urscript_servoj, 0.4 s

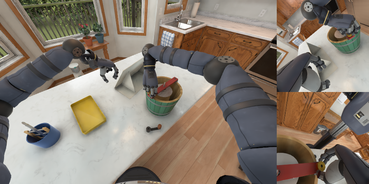R joints 92 14 -101 60 123 -109 -135, 518 -94 225, -1 1 -100, -100 -6 1, 22, tips 16 27 124, 24 64 125, 6 65 125, -10 43 55, -22 42 51. L joints 76 44 -64 99 81 -70 1, 569 133 293, 0 0 -100, -64 77 0, 34, tips 15 -23 124, 23 -71 126, 6 -71 126, -10 -40 67, -22 -39 60. Torso joints 874. Base. Head -2 48. Camera 130 -3 663, 67 -2 -74, -4 -100 0
servoj([1.6006, 0.2357, -1.7551, 1.0504, 2.1482, -1.9045, -2.3505]) # right
rq_move(197) # right
set_thumb([0.016, 0.027, 0.124]) # right
set_index([0.024, 0.064, 0.125]) # right
set_middle([0.006, 0.065, 0.125]) # right
set_ring([-0.010, 0.043, 0.055]) # right
set_little([-0.022, 0.042, 0.051]) # right
servoj([1.3182, 0.7758, -1.1175, 1.7358, 1.4155, -1.2228, 0.0238]) # left
rq_move(166) # left
set_thumb([0.015, -0.023, 0.124]) # left
set_index([0.023, -0.071, 0.126]) # left
set_middle([0.006, -0.071, 0.126]) # left
set_ring([-0.010, -0.040, 0.067]) # left
set_little([-0.022, -0.039, 0.060]) # left
set_torso([0.874])
set_base([0.000, 0.000, 0.0000])
set_head([-0.0369, 0.8371])

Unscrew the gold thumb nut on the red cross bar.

servoj([1.6100, 0.2844, -1.7663, 1.0866, 2.2099, -1.8143, -2.1851]) # right
rq_move(192) # right
set_thumb([0.016, 0.026, 0.124]) # right
set_index([0.024, 0.066, 0.125]) # right
set_middle([0.006, 0.066, 0.125]) # right
set_little([-0.021, 0.041, 0.051]) # right
servoj([1.3195, 0.7745, -1.1177, 1.7362, 1.4148, -1.2239, 0.0258]) # left
rq_move(164) # left
set_thumb([0.015, -0.022, 0.124]) # left
set_index([0.023, -0.072, 0.126]) # left
set_middle([0.006, -0.072, 0.125]) # left
set_little([-0.021, -0.039, 0.059]) # left
set_base([0.000, 0.000, 0.0001])
